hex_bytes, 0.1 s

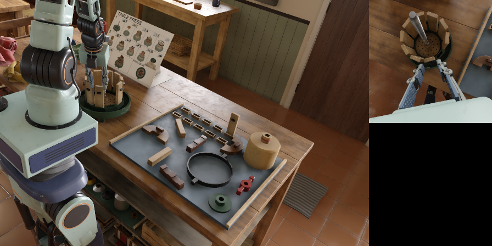R -251 648 1147, 1 95 31, 100 0 -3, 41. Base. Camera 830, 8 56 82, 99 -15 0

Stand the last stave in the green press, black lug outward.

7F48017BE800800800B47800800800
